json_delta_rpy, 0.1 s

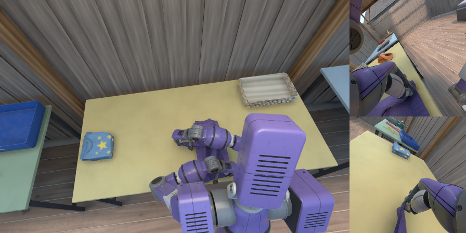R 469 206 853, 0 0 -100, 50 87 0, 0, tips 14 47 124, 22 54 126, 4 45 124, -12 47 122. L 255 -64 801, 0 -7 -100, 0 100 -7, 0, tips 15 -41 125, 22 -51 126, 5 -49 125, -13 -48 122. Base. Camera 37 216 1943, 49 0 -87, -11 -99 -6

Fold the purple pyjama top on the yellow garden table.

{}
